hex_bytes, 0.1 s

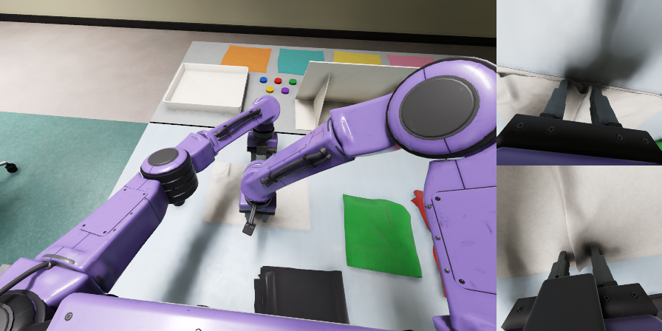R 25 630 263, 0 100 1, 100 0 -9, 38. L 43 627 450, -2 97 -25, 100 0 -8, 39. Base. Head 6 54. Camera 644, 0 81 58, 100 0 0

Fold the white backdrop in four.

80080080080080080097A8008008008008008009E2800800800800800
